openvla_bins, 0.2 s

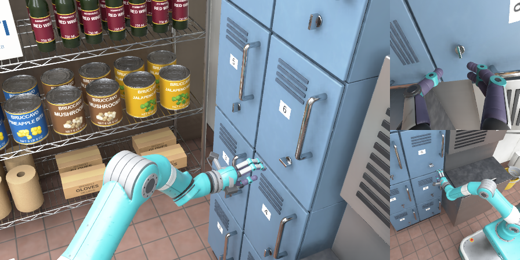R 170 117 1138, 89 -14 44, 24 -68 -69, 39, tips 0 -27 122, 10 26 123, -10 27 123. Camera 1821, 2 -79 -61

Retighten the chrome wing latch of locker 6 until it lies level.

116 131 124 124 123 136 95 128 128 128 128 128 128 128 128 128
